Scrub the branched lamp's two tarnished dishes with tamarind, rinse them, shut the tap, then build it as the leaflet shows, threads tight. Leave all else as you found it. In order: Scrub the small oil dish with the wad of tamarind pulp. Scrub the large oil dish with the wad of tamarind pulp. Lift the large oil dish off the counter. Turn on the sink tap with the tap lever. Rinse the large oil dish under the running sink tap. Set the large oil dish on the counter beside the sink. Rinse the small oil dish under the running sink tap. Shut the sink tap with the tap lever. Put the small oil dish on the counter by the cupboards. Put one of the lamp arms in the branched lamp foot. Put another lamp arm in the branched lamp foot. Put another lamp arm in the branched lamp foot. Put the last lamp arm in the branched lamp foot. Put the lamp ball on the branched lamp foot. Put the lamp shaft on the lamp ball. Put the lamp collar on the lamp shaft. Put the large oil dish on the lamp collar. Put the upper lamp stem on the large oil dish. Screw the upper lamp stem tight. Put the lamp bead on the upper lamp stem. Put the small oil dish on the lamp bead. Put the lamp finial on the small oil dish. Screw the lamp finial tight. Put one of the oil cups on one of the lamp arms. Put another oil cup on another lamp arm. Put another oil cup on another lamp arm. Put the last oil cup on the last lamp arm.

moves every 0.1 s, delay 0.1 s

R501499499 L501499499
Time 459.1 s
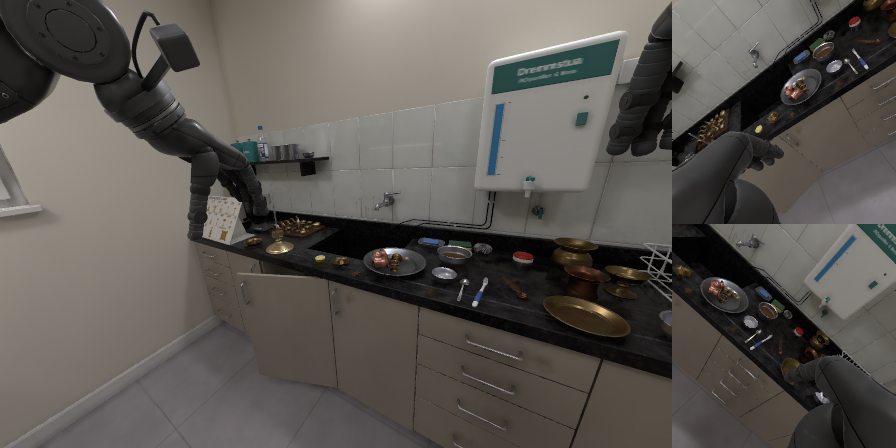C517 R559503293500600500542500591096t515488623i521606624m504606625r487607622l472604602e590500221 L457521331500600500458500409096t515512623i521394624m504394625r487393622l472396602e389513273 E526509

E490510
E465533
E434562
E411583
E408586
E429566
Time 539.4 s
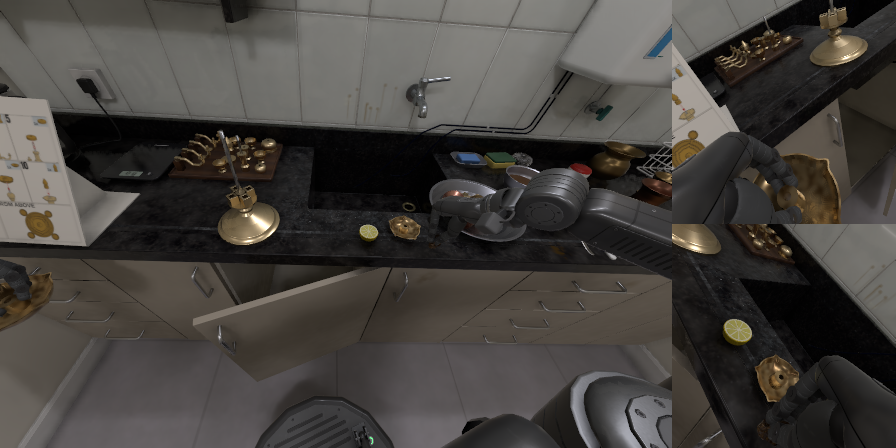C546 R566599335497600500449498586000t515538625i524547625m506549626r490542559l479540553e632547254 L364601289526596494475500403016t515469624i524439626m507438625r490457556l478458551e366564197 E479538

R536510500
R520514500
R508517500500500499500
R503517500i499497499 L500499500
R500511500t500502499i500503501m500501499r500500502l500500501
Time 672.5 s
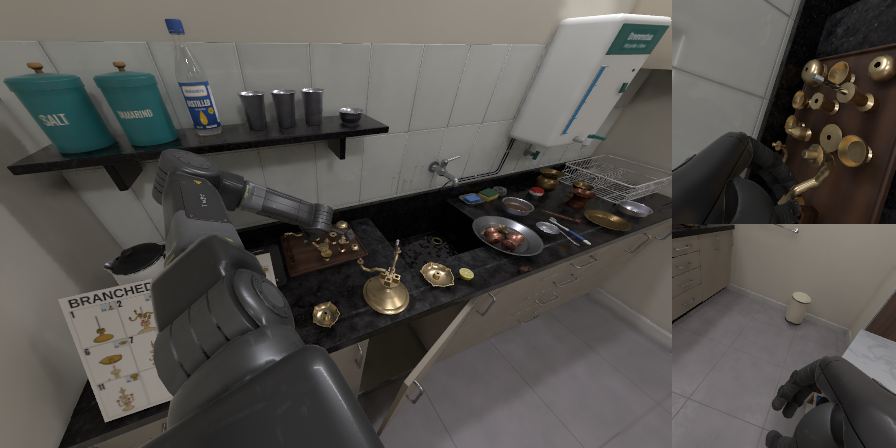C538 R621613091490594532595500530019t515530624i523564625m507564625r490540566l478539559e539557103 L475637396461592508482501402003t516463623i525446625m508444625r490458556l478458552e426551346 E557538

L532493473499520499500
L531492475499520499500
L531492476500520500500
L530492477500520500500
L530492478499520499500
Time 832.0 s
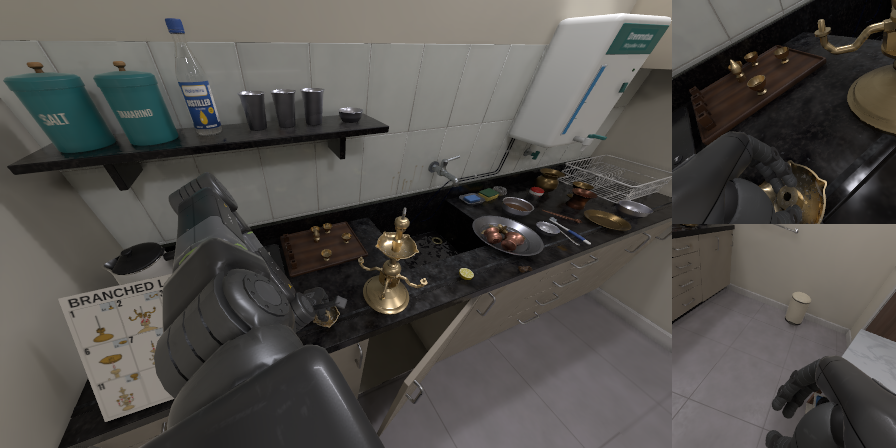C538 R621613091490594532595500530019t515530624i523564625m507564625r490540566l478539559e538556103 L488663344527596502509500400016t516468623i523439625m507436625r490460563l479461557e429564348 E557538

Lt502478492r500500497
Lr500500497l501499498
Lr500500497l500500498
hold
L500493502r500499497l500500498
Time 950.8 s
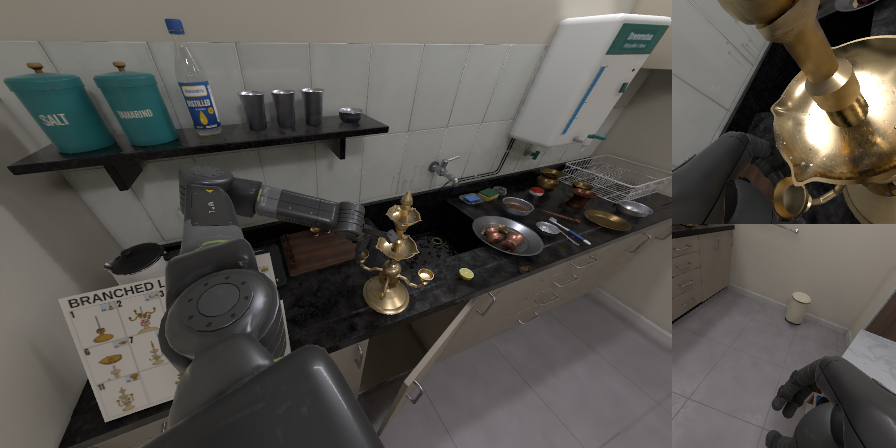C538 R621613091490594532595500530019t515530624i523564625m507564625r490540566l478539559e538556103 L517629376497600500459499409040t515481624i524426625m506427626r490457556l478459551e431559350 E557538

Lr500501504l500501503
Lm500497500l501503504
Li499500500r500501507l501501505
Lr500501505
Lr500501504l500499503
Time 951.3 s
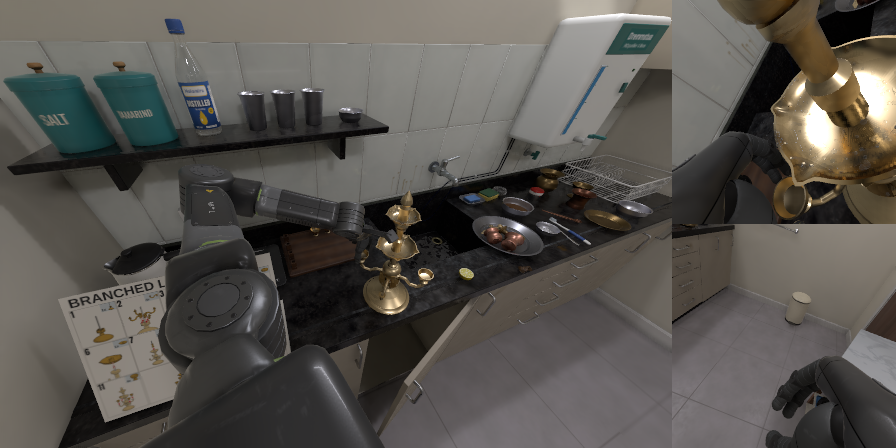C538 R621613091490594532595500530019t515530624i523564625m507564625r490540566l478539559e538556103 L517629376497600500459499409047t515484624i524423625m506422626r490459564l479461557e431559350 E557538

Lr500500502l500500502
hold
Lr500500501
hold
hold
hold
L500500501
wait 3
L499488502500501501500
L494477504
L480477512501503503500
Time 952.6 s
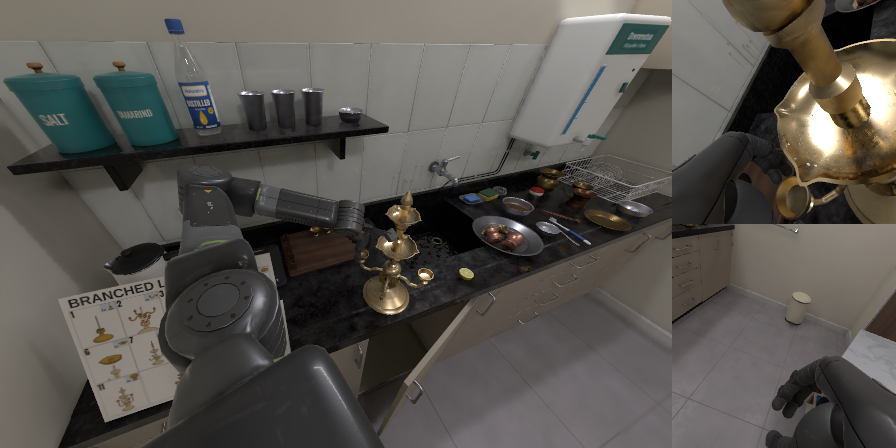C538 R621613091490594532595500530019t515530624i523564625m507564625r490540566l478539559e538556103 L516625376497600500458499409047t515484624i523423625m506422626r490460566l478461559e430559349 E557538

Re499500499 L465490520502504505500e470503480
L457504530503505506500
L460514536504505506500
L470523544504504506500
L481528548504503506500
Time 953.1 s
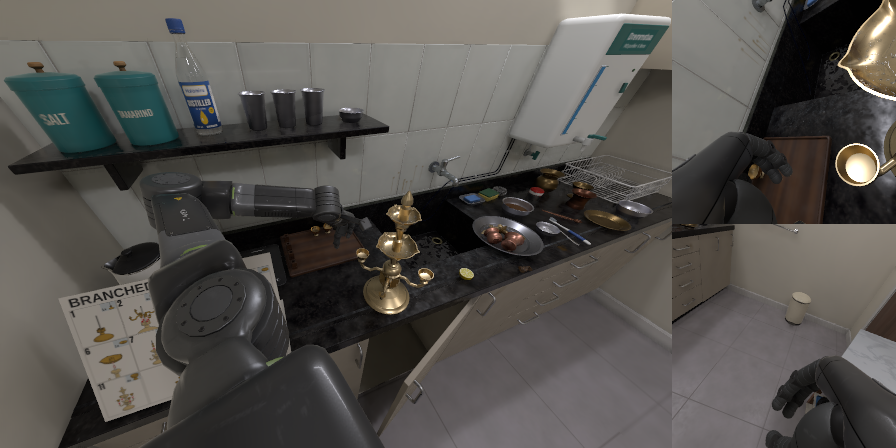C538 R621613091490594532595500530019t515530624i523564625m507564625r490540566l478539559e539556104 L498626391488599506452499412047t515484624i523423625m506422626r490460566l478461559e420560342 E557538

L489531551504503506500
L491531552504503506500
L492529553504502506500
L491526554504502505500
L492523555504503505500
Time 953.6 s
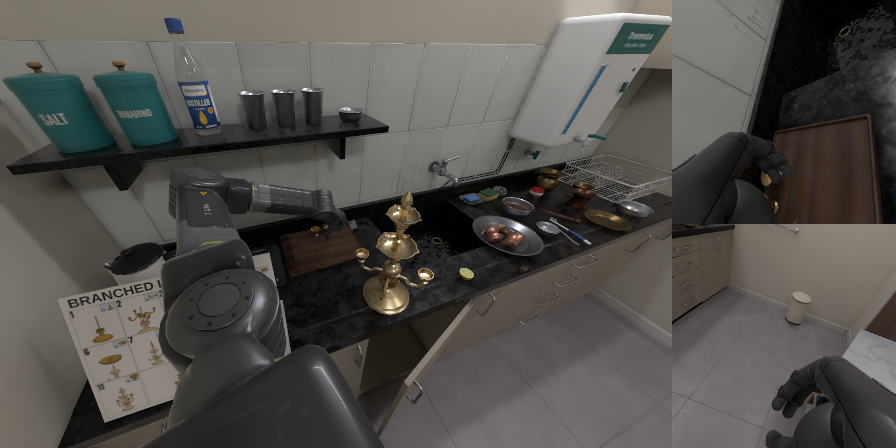C538 R621613091490594532595500530019t515530624i523564625m507564625r490540566l478539559e538556103 L492641416478597512448499414047t515484624i523423625m506422626r490460566l478461559e431560349 E557538

L492520556504503504500e535503518
L493517556503503504500
L493513555503503504500
L495511546503503504500
L497506535
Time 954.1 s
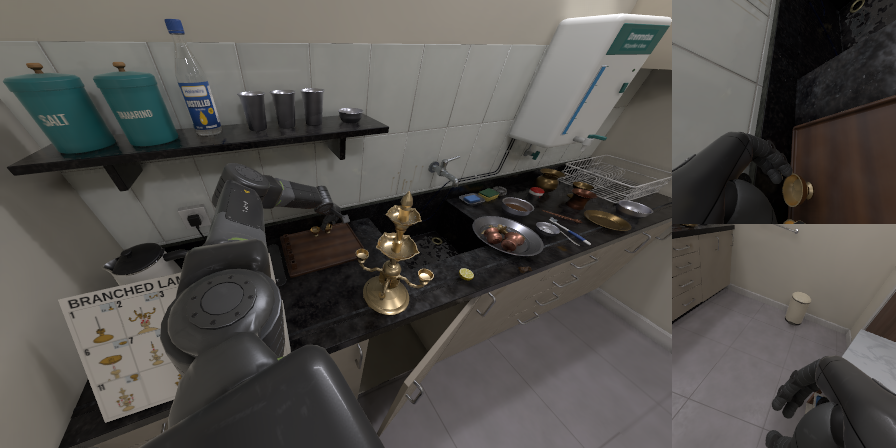C538 R621613091490594532595500530019t515530624i523564625m507564625r490540566l478539559e538556103 L487649441472594517444499417047t515484624i523423625m506422626r490460566l478461559e449564357 E557538

L500503520502501501500
hold
hold
hold
hold
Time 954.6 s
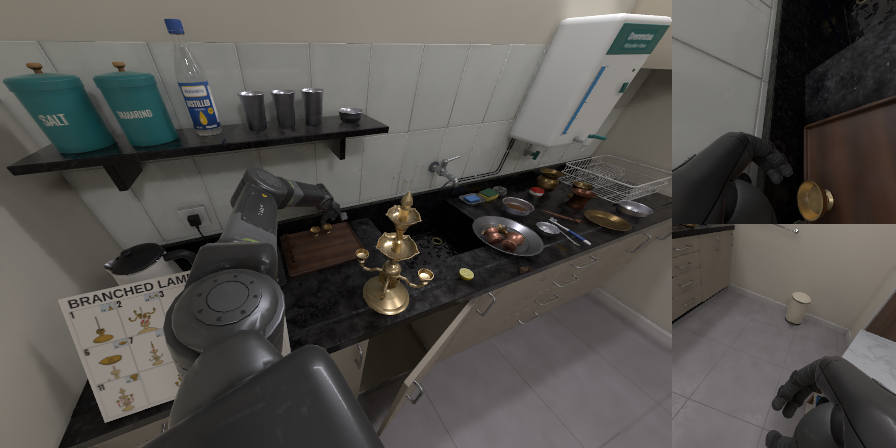C538 R621613091490594532595500530019t515530624i523564625m507564625r490540566l478539559e538556103 L486650446471594519443500418047t515484624i523423625m506422626r490460566l478461559e454566358 E557538

L501500501
L500501501
L500508499
L500516498500499499500
L501521498
L501520500
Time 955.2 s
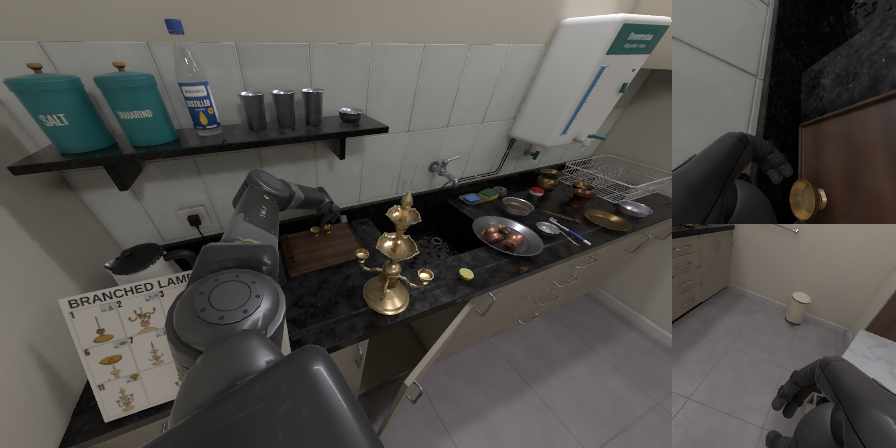C538 R621613091490594532595500530019t515530624i523564625m507564625r490540566l478539559e538556103 L486655446472594519444500417047t515484624i523423625m506422626r490460566l478461559e456568358 E557538

L501513500
hold
hold
Lt500497500i500503500m500504499
Lt500495500i500505500m500506499
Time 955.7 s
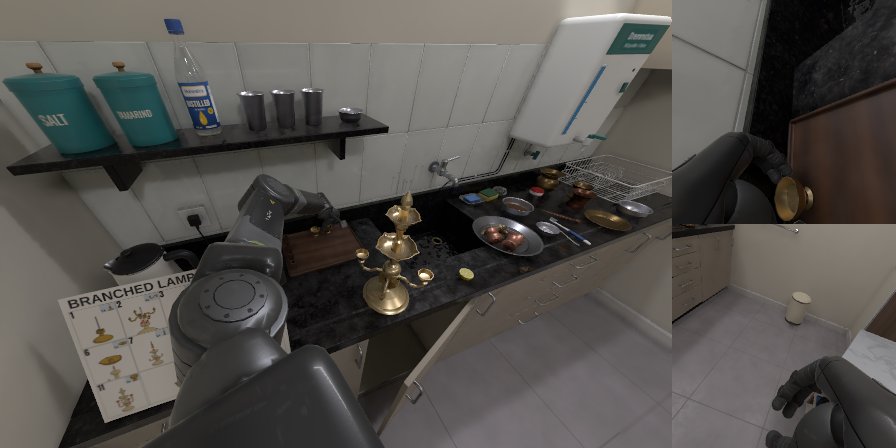C538 R621613091490594532595500530019t515530624i523564625m507564625r490540566l478539559e538556103 L486658445472594519444500417045t515484624i523423625m506423626r490460566l478461559e457570358 E557538

Lt500495500
Lt500496500i500505500m500505500
L501500501t500496500i500505500m500504500
Lt500501500i500505500m500499500
Lt500497500i500501500m500501500
Lt501492498i500502499m500503499r500500498l501500499
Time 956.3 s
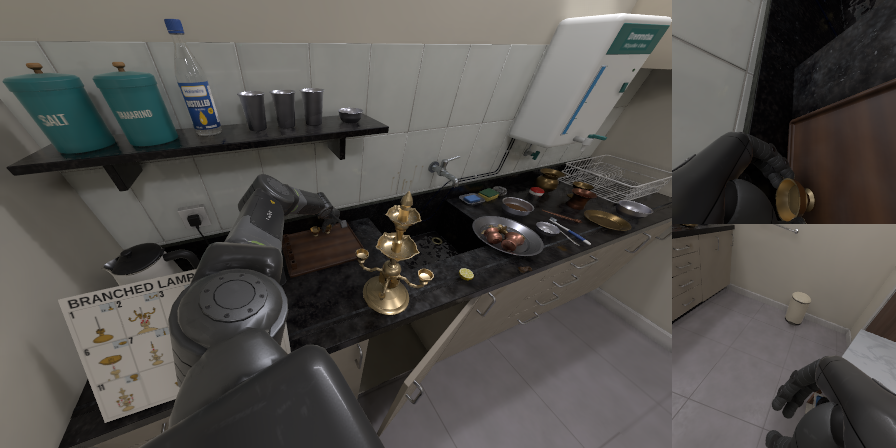C538 R621613091490594532595500530019t515530624i523564625m507564625r490540566l478539559e538556103 L486658445472594519444500417037t515481625i524430626m506428625r490460566l478461559e457570358 E557538

Lt501489498i500502499m500504499r500500497l501500497
Li500504499m500505499
Li499505499r500500497l501500497
Lr500500497
Ll500500498
Lr500500497l500500498
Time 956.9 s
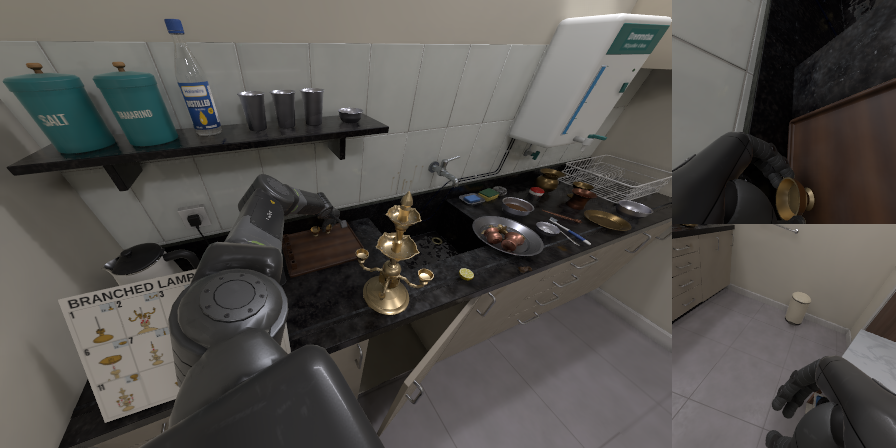C538 R621613091490594532595500530019t515530624i523564625m507564625r490540566l478539559e538556103 L486658445472594519444500417034t515479624i523429625m506429625r490460561l479461555e457570358 E557538

L501493500
L502481499500501500500r500499497l500499498
L505473492500505500500
L510475480500512501500
L516481469500518501500r500499498l500499499
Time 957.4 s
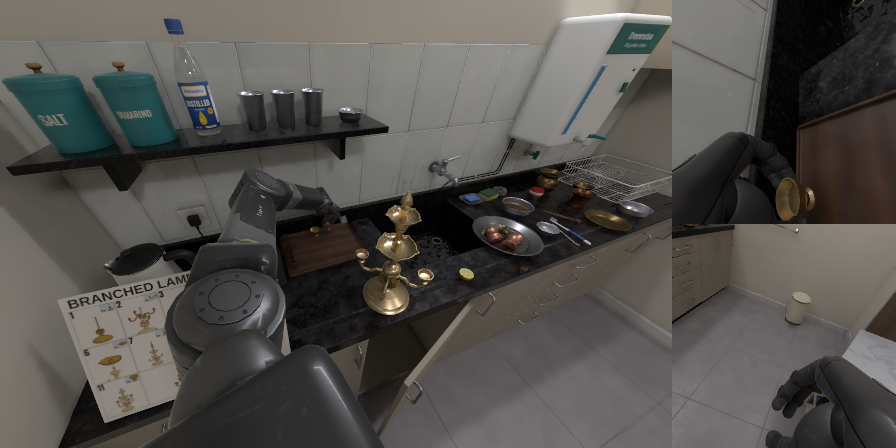C538 R621613091490594532595500530019t515530624i523564625m507564625r490540566l478539559e538556103 L488650442473594521438500421034t515479624i523429625m506429625r490459558l478460552e450565357 E557538

L518485465500520501500
L519488464500520500500
L519489464499521501500r499499499l500499499
L518488464499521501500
L517488464500521501500
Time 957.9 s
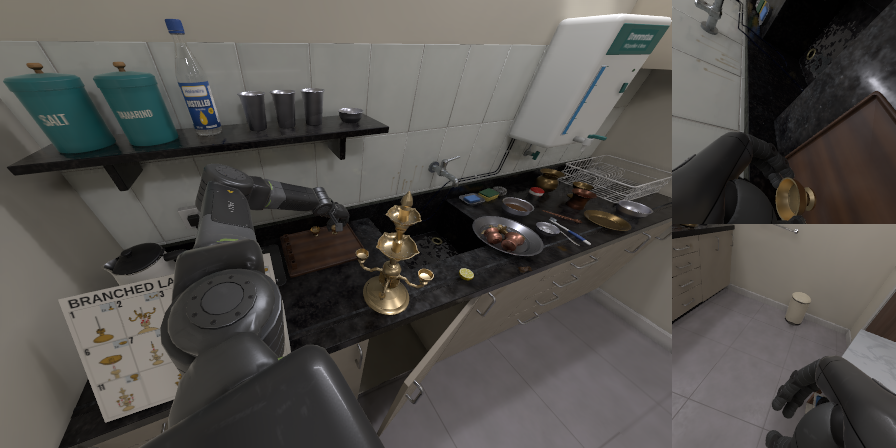C538 R621613091490594532595500530019t515530624i523564625m507564625r490540566l478539559e538556103 L497643425480593530415499447034t515479624i523429625m506429625r490458556l478458551e436561352 E557538

L515487464500521500500
L514486465500521500500
L512485466499521500500
L510485467499521500500
L508483468499521500500e482501488
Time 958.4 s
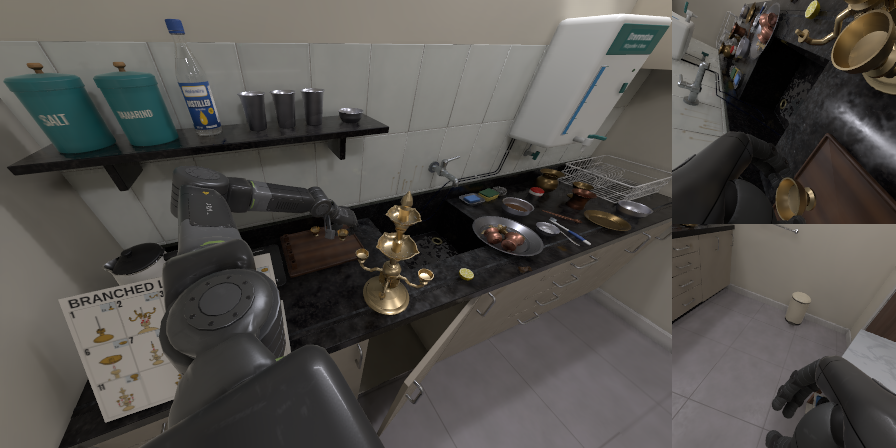C538 R621613091490594532595500530019t515530624i523564625m507564625r490540566l478539559e539556103 L503637409491593536402499479034t515479624i523429625m506429625r489458556l478458551e427560347 E557538

L506482468500521500500e482503486
L504481468500521500500e482504485
L502480469499521499500e483503486
L501479470499521499500
L500478471499521499500
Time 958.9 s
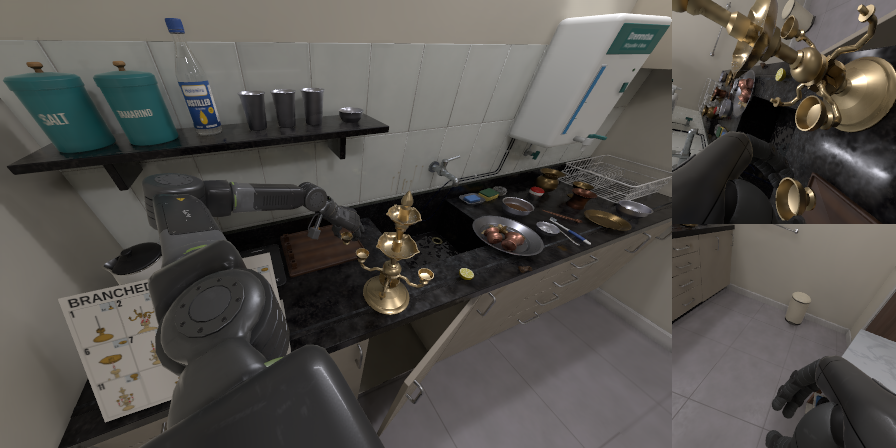C538 R621613091490594532595500530019t515530624i523564625m507564625r490540566l478539559e539556103 L506627393505593537401500514034t515479624i523429625m506429625r489458556l478458551e419561341 E557538

L499479471499521500500
L499479472499521499500
L500482472499521500500
L502484473499520500500
L504487473499521500500
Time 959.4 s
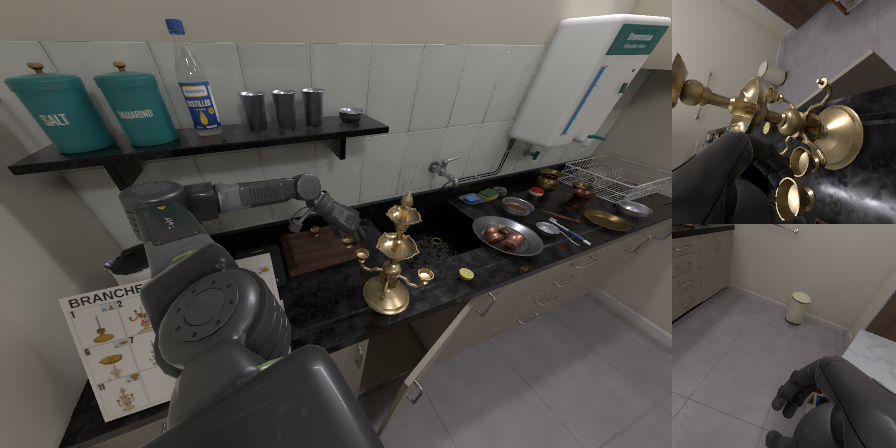C538 R621613091490594532595500530019t515530624i523564625m507564625r490540566l478539559e539556103 L506618379518593533412500547034t515479624i523429625m506429625r489458556l478458551e414562337 E557538

L506490473499521500500
L509493473498521500500
L511496473498520500500
L513498475499520500500
L514501474500521501500
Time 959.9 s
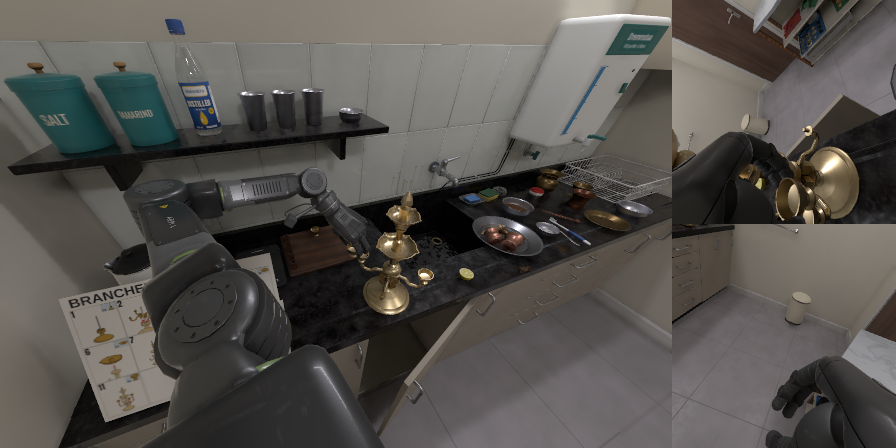C538 R621613091490594532595500530019t515530624i523564625m507564625r490540566l478539559e539556103 L510614365528593524433501574034t515479624i523429625m506429625r489458556l478458551e417562339 E557538

L517505474500521501500
L519508474499521501500
L521510475499520501500
L522511475499520501500
L522512475500521501500
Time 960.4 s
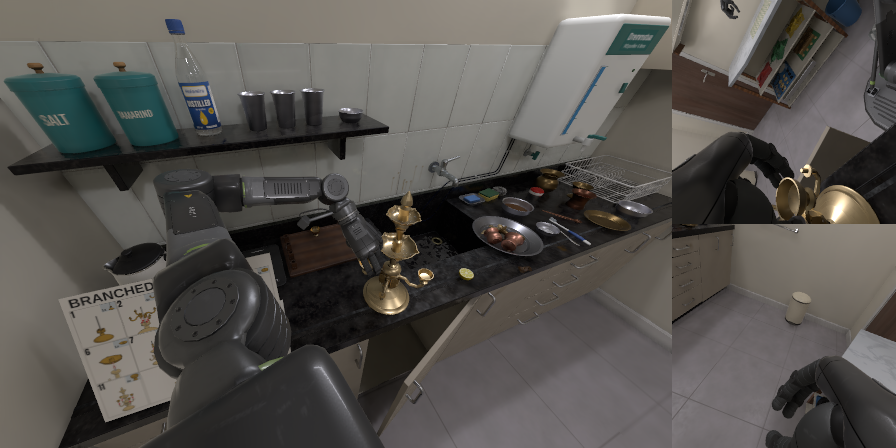C538 R621613091490594532595500530019t515530624i523564625m507564625r490540566l478539559e539556103 L520618351533594513463500593034t515479624i523429625m506429625r489458556l478458551e427559347 E557538

L522512475500521501500
L520511478500518501500
L517509483500514501500
L510505490500509500500
L504502496500504500500
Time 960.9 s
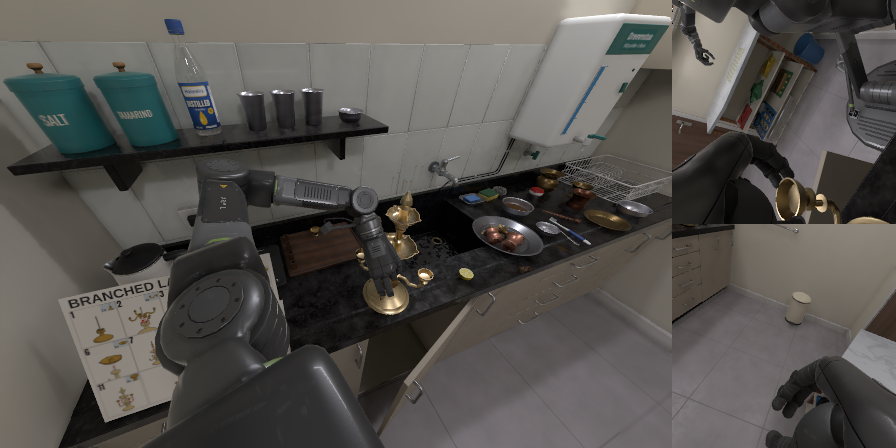C538 R621613091490594532595500530019t515530624i523564625m507564625r490540566l478539559e538556103 L528623341534594504489500599034t515479624i523429625m506429625r489458556l478458551e440558354 E557538

L501500500
hold
hold
hold
L501501504
L500503505500500499500
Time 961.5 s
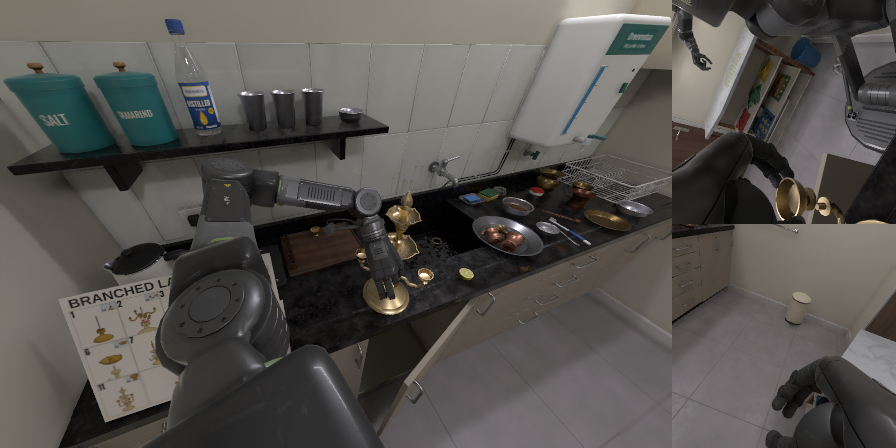C538 R621613091490594532595500530019t515530624i523564625m507564625r490540566l478539559e538556103 L529623341534594504490500600034t515479624i523429625m506429625r489458556l478458551e441558354 E557538

L500504506499500498500
L500504506
L500504506e500498501
L500505504e501498501
L501505502e501499501
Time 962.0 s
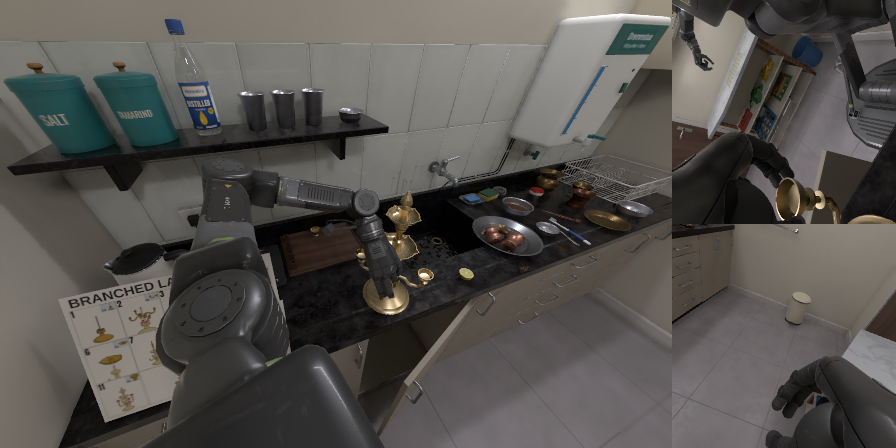C538 R621613091490594532595500530019t515530624i523564625m507564625r490540566l478539559e538556103 L529625343536593503490501600034t515479624i523429625m506429625r489458556l478458551e441558354 E557538

L501506501e501501501
L501505501
L500505501
L500505501
L500506501
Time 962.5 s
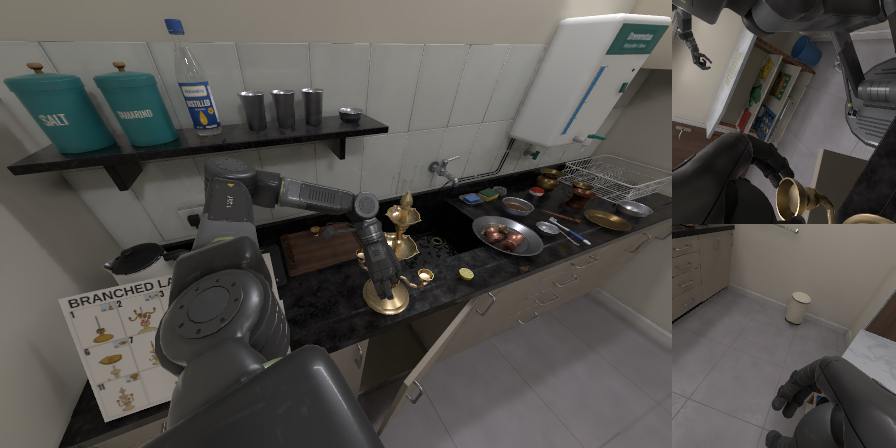C538 R621613091490594532595500530019t515530624i523564625m507564625r490540566l478539559e538556103 L529628343536593503490501600034t515479624i523429625m506429625r489458556l478458551e442558355 E557538

L501504501t499492499m500505498r500499500
hold
hold
L500501501t500493499i500502500m500503499
Lt500498500i500501500m500501500
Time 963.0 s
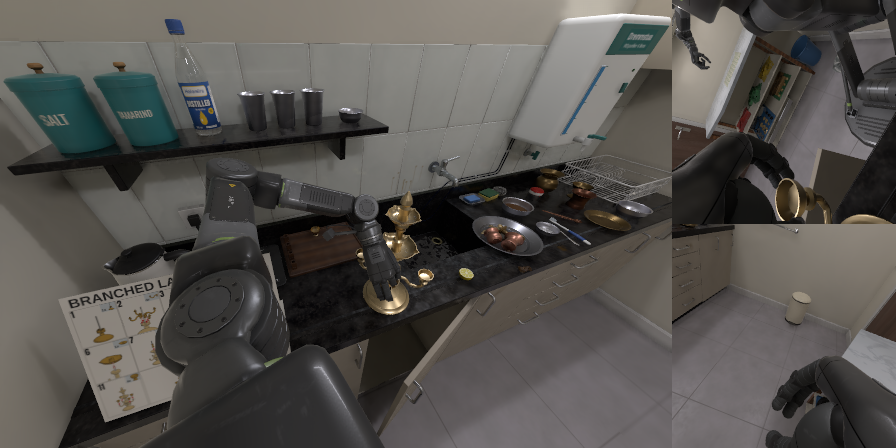C538 R621613091490594532595500530019t515530624i523564625m507564625r490540566l478539559e538556103 L529629343536593503490501600034t514479624i523430625m506430625r490457556l478458551e442558355 E557538

Lt501500500i500499500m500499500
Lt500501500i500498500m500499500
Lt500502500i500497500m500498500
Lt500502500i500497500m500497500
Lt500504500i500496500m500496500
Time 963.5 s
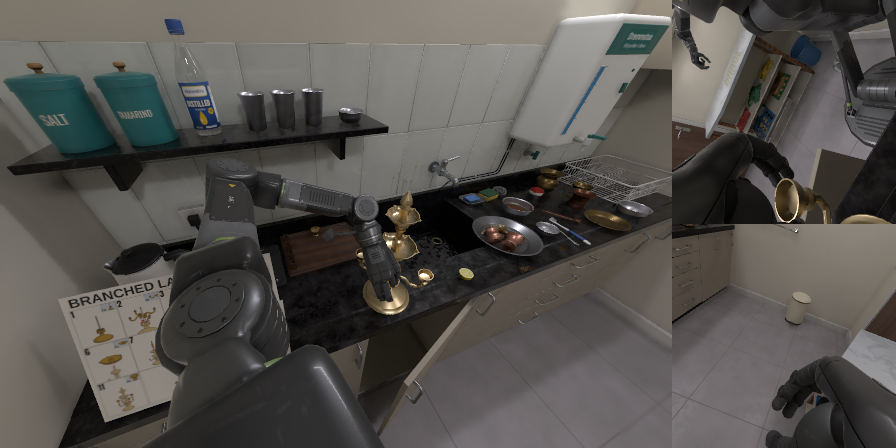C538 R621613091490594532595500530019t515530624i523564625m507564625r490540566l478539559e538556103 L529629343536593503490500600039t514482624i523428625m507427625r490457556l478458551e442558355 E557538

Lt501502500i500496500m500496500r500501502l500501501
Lr500502503l500502504
Lr500502507l501503504
Lr500500505l501501505
Lr500500503
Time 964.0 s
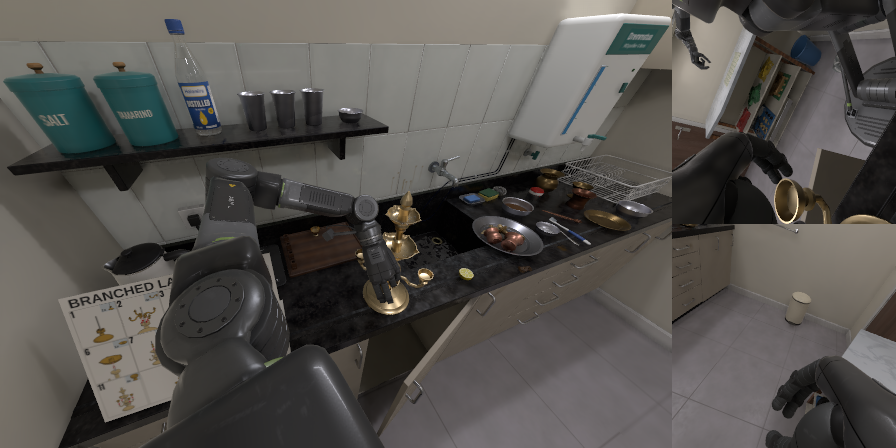C538 R621613091490594532595500530019t515530624i523564625m507564625r490540566l478539559e538556103 L529629343536593503490501600046t515484624i523423625m507423625r490459561l478461554e442558355 E557538

Lr500500502l500500503
Lr500500502
Lr500500502l500500502
Lr500500502l501500502
L500492501
L500481501r500501501
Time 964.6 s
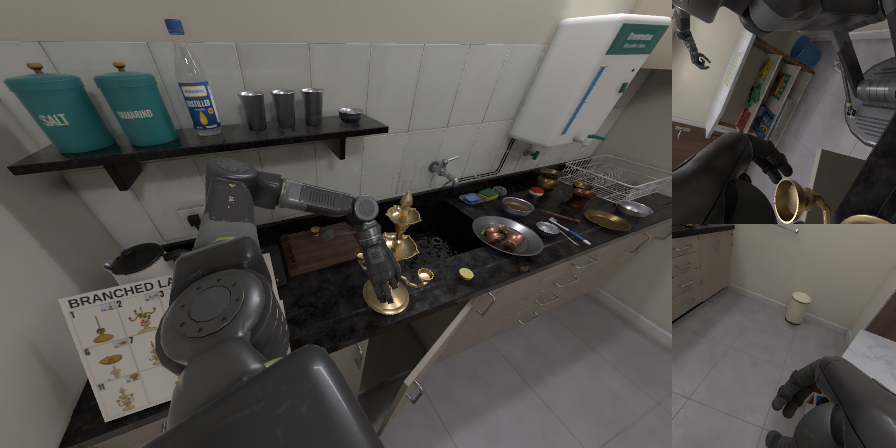C538 R621613091490594532595500530019t515530624i523564625m507564625r490540566l478539559e538556103 L528629343535593503490501600046t515484624i523423625m507423625r490459565l479461559e442558355 E557538

L493471497
L483468490
L472468483
L466470479
L468475481
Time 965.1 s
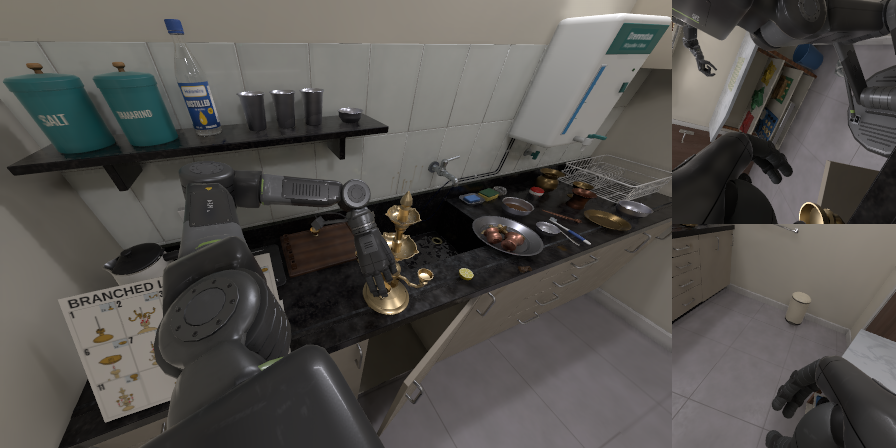C538 R621613091490594532595500530019t515530624i523564625m507564625r490540566l478539559e538556103 L519614337536593503490500600046t515484624i523423625m507423625r490460566l479461560e429559348 E557538

L475482485
L485489492
L494495497
hold
L501500501500500500500
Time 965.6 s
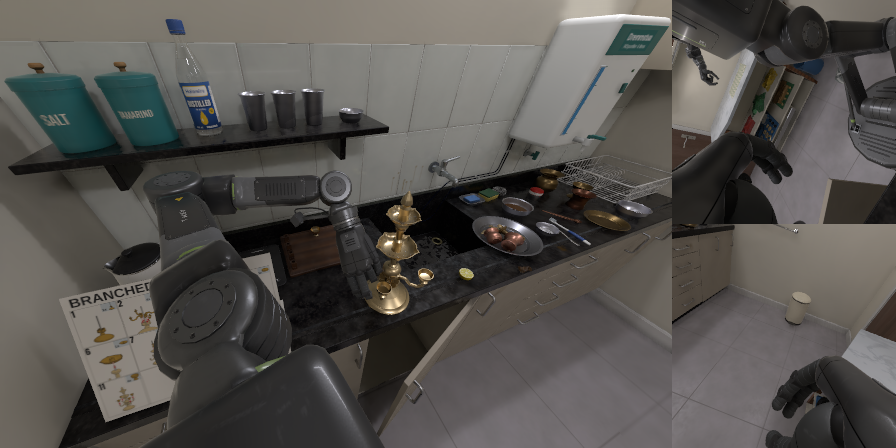C538 R621613091490594532595500530019t515530624i523564625m507564625r490540566l478539559e539556103 L512608332536593503490500600046t515484624i523423625m507423625r490460566l479461560e422560343 E557538

hold
hold
B500499499
B499490495
B497477488
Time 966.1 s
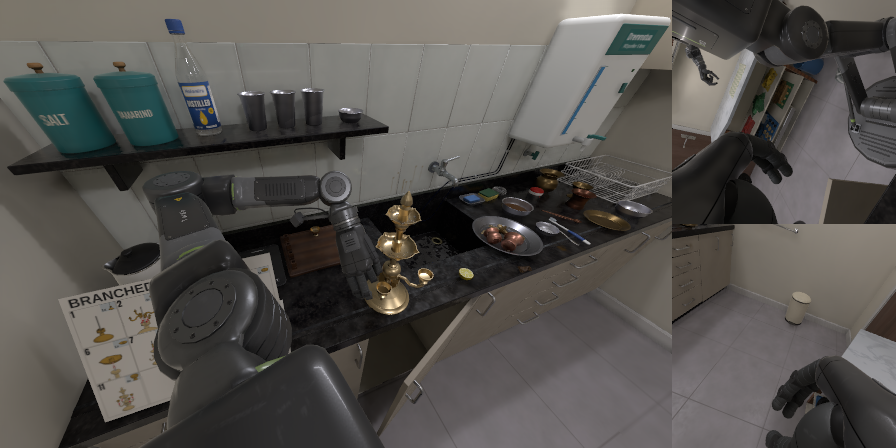C538 R621613091490594531595500530019t515530624i523564625m507564625r490540566l478539559e539556102 L512609332536593503490500600046t515484624i523423625m507423625r490460566l479461560e422560342 E557538

B496468483
B496469483
L503498497 B498479489
hold
L497503509
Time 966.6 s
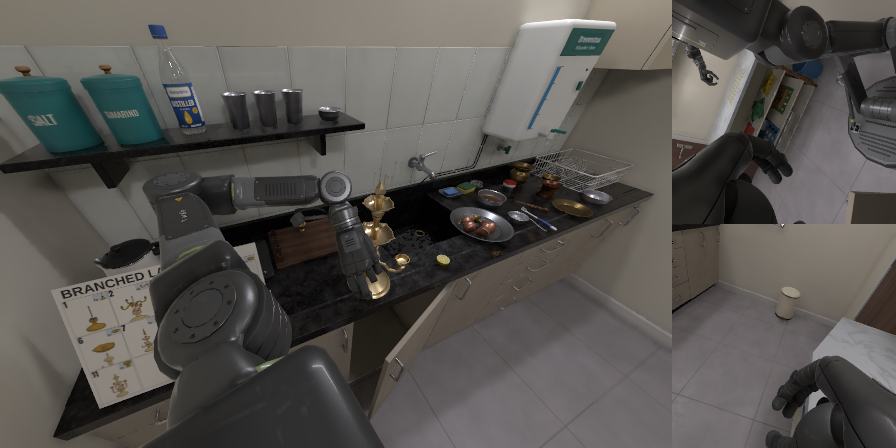C537 R620615092490594533595500530019t515530624i523564625m507564625r490540566l478539559e537556107 L511608333535593504490499600046t515484624i523423625m507423625r490460566l479461560e420560347 E557538

hold
hold
hold
hold
hold
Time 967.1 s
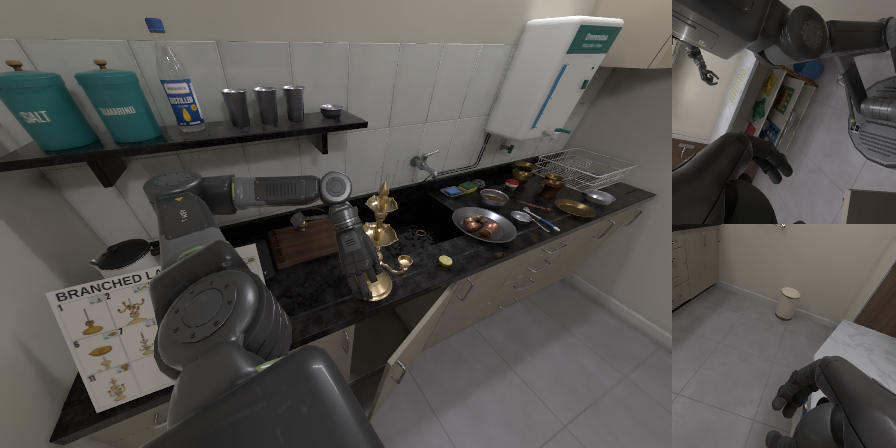C538 R621613091490594532595500530019t515530624i523564625m507564625r490540566l478539559e539556103 L512609332536593503490500600046t515484624i523423625m507423625r490460566l479461560e422560343 E557538

hold
hold
L499500505500499500500
L497499510500495500500
L494497518500490500500
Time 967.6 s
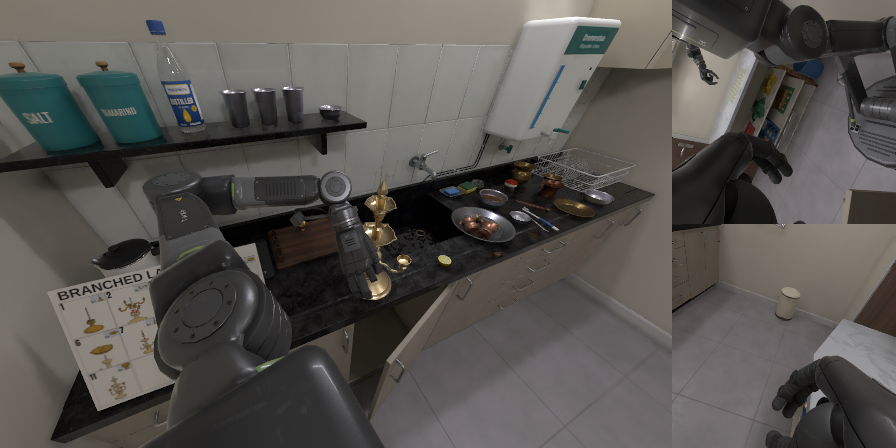C538 R621613091490594532595500530019t515530624i523564625m507564625r490540566l478539559e539556103 L512608333536593504488500599046t515484624i523423625m507423625r490460566l479461560e421560342 E557538

L490496528500485500500
L488495534500481500500
L487495537500479500500
L487495538500479500500
L487495538500479501500
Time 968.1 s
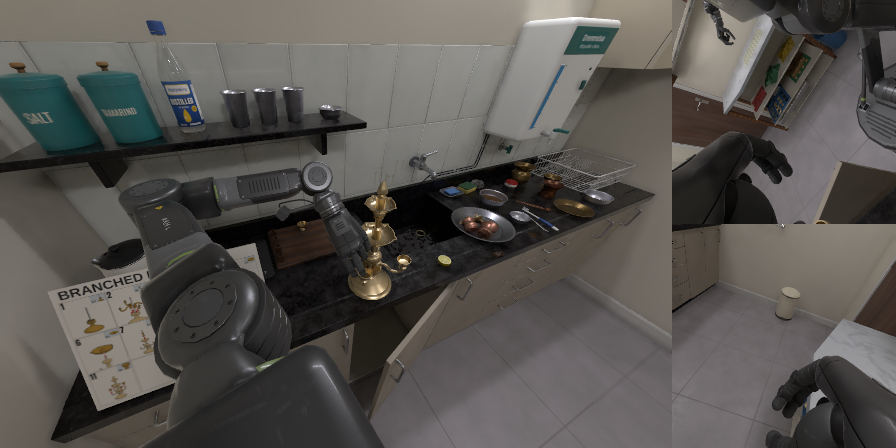C538 R621613091490594532595500530019t515530624i523564625m507564625r490540566l478539559e539556103 L506606349533593515459500591046t515484624i523423625m507423625r490460566l479461560e414562336 E557538

L487495539500479501500e490506489
L487496538500479500500
L487497537500479500500
L487499537500479500500
L487500536500479500500
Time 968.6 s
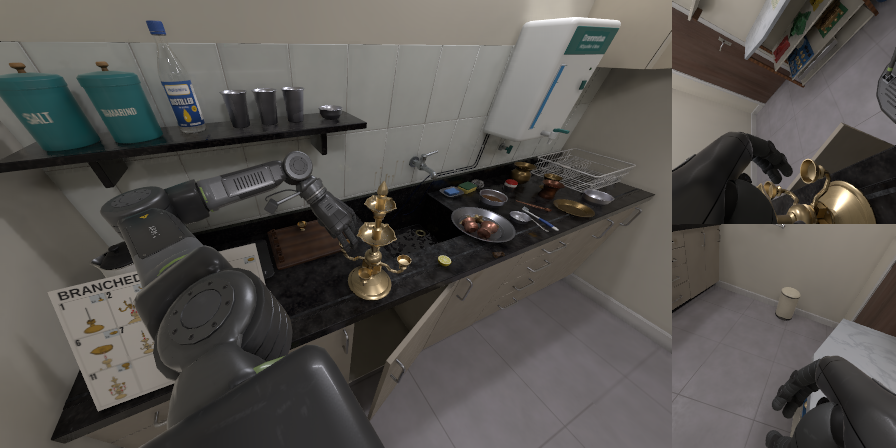C538 R621613091490594532595500530019t515530624i523564625m507564625r490540566l478539559e539556103 L499605367525594525430500571046t515484624i523423625m507423625r490460566l479461560e410563332 E557538

L487501537500479500500
L487502536500479501500
L487505536500479501500
L487506536500479500500
L487507535501479500500
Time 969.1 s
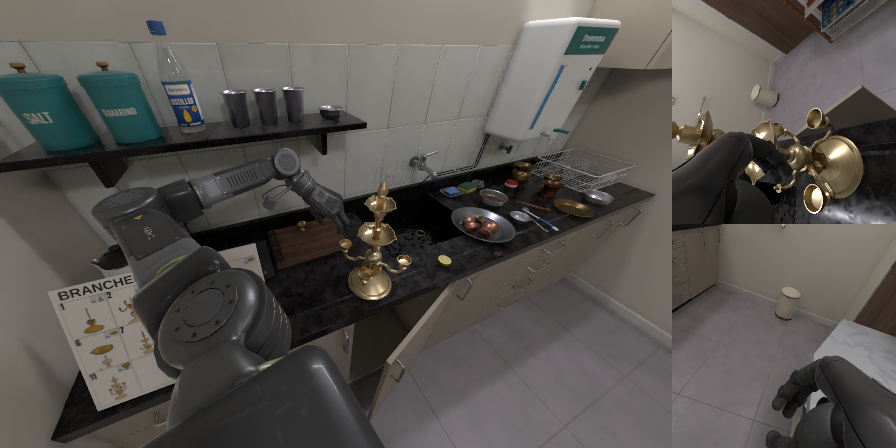C538 R621613091490594532595500530019t515530624i523564625m507564625r490540566l478539559e539556103 L491606385515594531409500542046t515484624i523423625m507423625r490460566l479461560e409562331 E557538

L487508535501479500500e499500499
L486510534500479501500e500500500
L486511535500478500500e501500501
L487513534500479500500e502499502
L487515534501479500500
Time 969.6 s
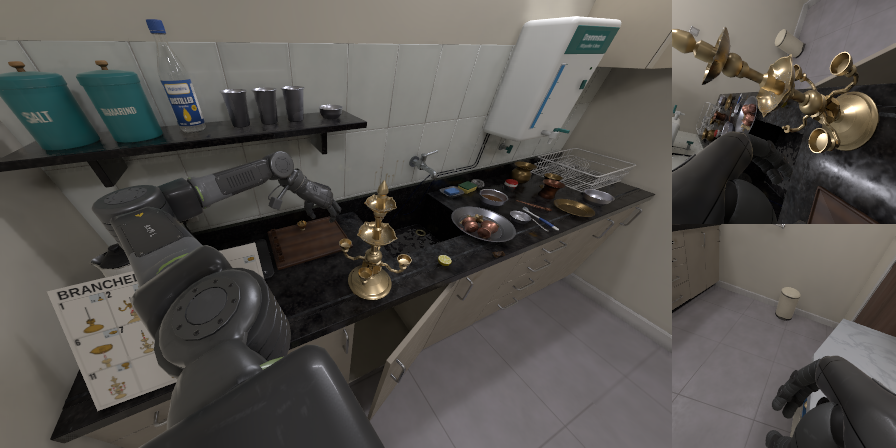C538 R621613091490594532595500530019t515530624i523564625m507564625r490540566l478539559e539556103 L484611401503594534400500508046t515484624i523423625m507423625r490460566l479461560e410562331 E557538

L487516534500479500500
L486517534500479500500
L486518533500479500500
L486520533501479501500
L486521532501479501500
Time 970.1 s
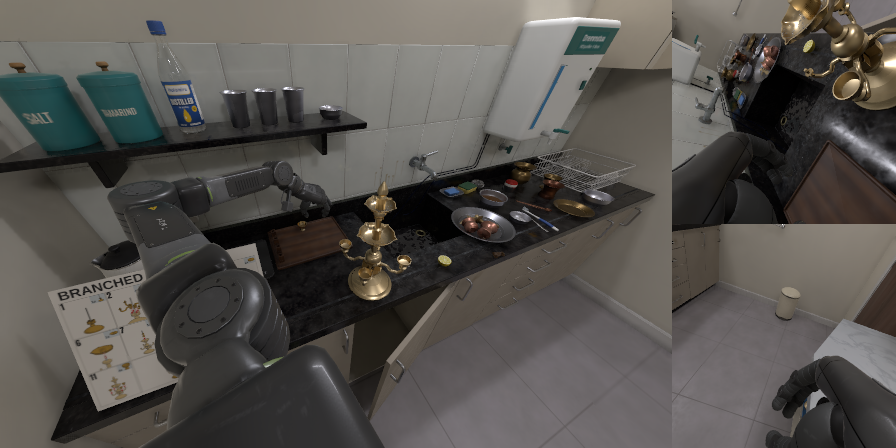C538 R621613091490594532595500530019t515530624i523564625m507564625r490540566l478539559e539556103 L476620417491594533404500472046t515484624i523423625m507423625r490460566l479461560e413560336 E557538

L487523532500479500500
L486524532500479500500
L486526532500479500500
L486527531501479501500
L486528531501479501500
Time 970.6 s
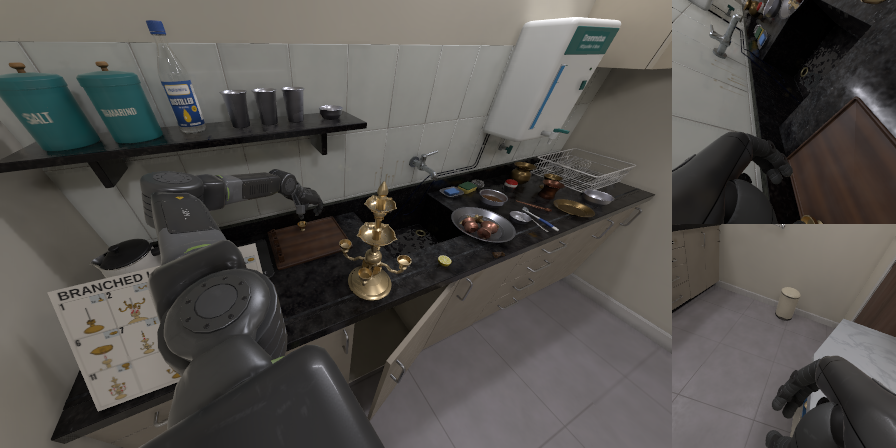C538 R621613091490594532595500530019t515530624i523564625m507564625r490540566l478539559e539556103 L468632432480594527420500440046t515484624i523423625m507423625r490460566l479461560e422559343 E557538

L485528531500479501500
L485529532500479500500
L485529531500479500500
L486528530500480500500
L488523525501483501500
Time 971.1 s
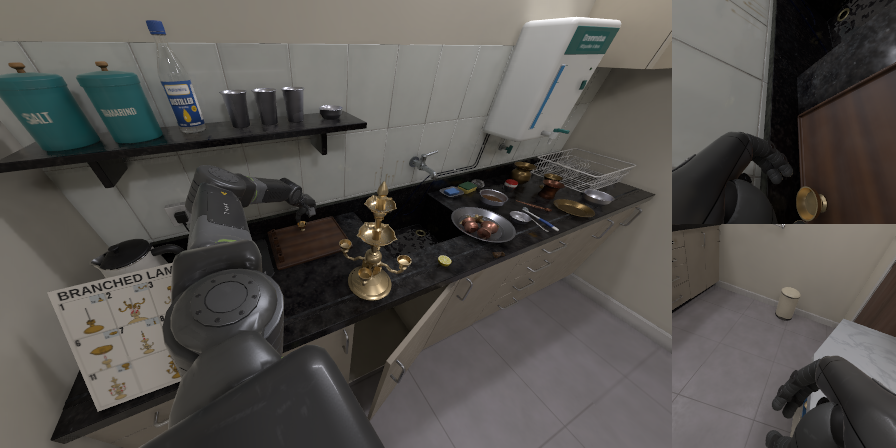C538 R621613091490594532595500530019t515530624i523564625m507564625r490540566l478539559e539556103 L460646446472594518445500417046t515484624i523423625m507423625r490460566l479461560e439563353 E557538

L492517519501487501500
L496509511
hold
L500500501
L501500500500500500500
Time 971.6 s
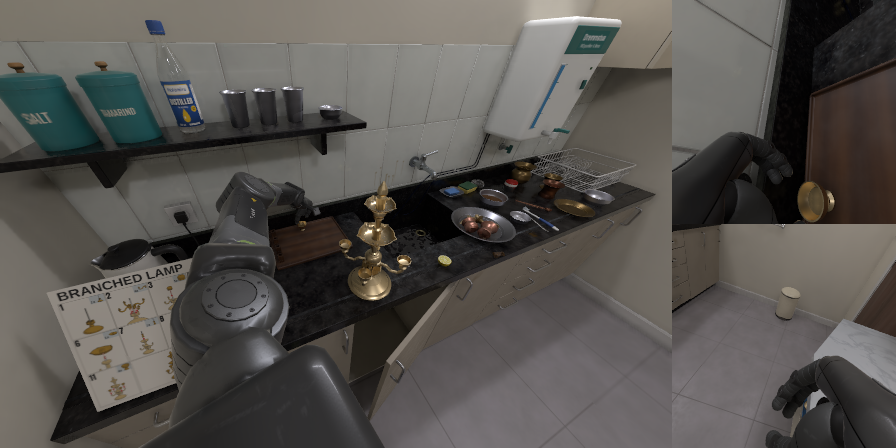C538 R621613091490594532595500530019t515530624i523564625m507564625r490540566l478539559e538556103 L457650451469594515455500411046t515484624i523423625m507423625r490460566l479461560e447568356 E557538

hold
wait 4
L501500500
hold
L501499500
hold
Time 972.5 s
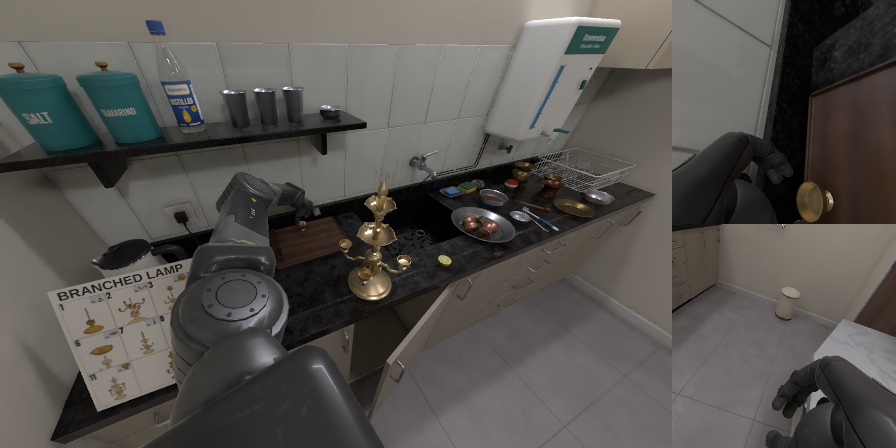C538 R621613091490594532595500530019t515530624i523564625m507564625r490540566l478539559e539556103 L457650451470594515455500411046t515484624i523423625m507423625r490460566l479461560e447568356 E557538

hold
hold
L500508498
L500516497
L501521497
